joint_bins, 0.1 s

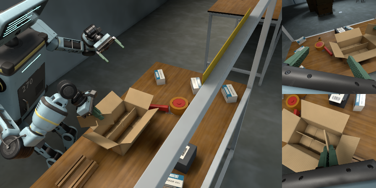R joints 83 35 -44 106 -127 97 34, 585 -190 228, 48 14 -87, 27 -96 -1, 3. L joints 61 43 -17 129 -128 73 -4, 543 206 322, 78 -46 -42, -61 -71 -35, 110. Torso joints 441. Base. Camera 1000 -842 967, -23 73 -65, 97 22 -10

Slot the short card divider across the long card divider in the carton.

141 115 111 109 120 128 155 1 128 128 128 128 128 128 128 255 128 128 128 128
